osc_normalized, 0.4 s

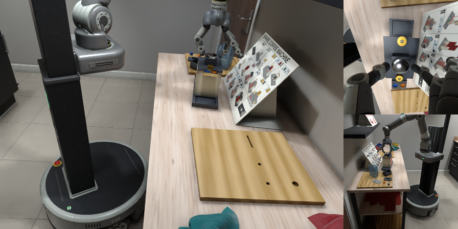R 493 -234 1000, 2 -2 -100, 80 -60 3, 56, tips 0 -41 175, 30 117 164, 0 39 178, -30 118 163. Base. Camera -188 -994 1329, 46 69 -55, 86 -51 8

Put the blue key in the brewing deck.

[-0.001, 0.005, 0.110, 0.000, 0.000, 0.000, 0.25, 0.000, 0.001, 0.006, 0.000, 0.020, -0.017, 0.000, 0.000, 0.000, 0.000, 0.012, -0.008, 0.000, 0.000, 0.000]
